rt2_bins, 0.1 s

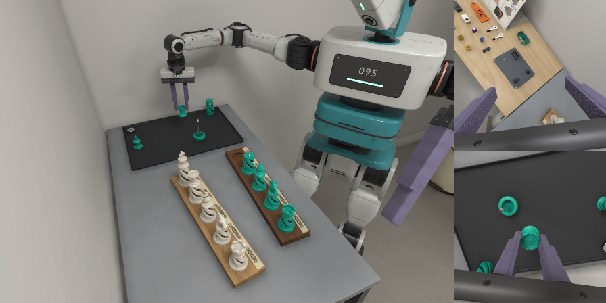R 252 -654 938, 0 -1 -100, 61 -79 1, 32. L 701 186 1220, 55 -14 -82, 38 -83 40, 128. Camera 1008 80 1506, -65 -44 -62, -55 84 -1

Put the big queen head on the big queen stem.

0 132 145 131 127 127 166 254 128 128 128 128 128 128 0
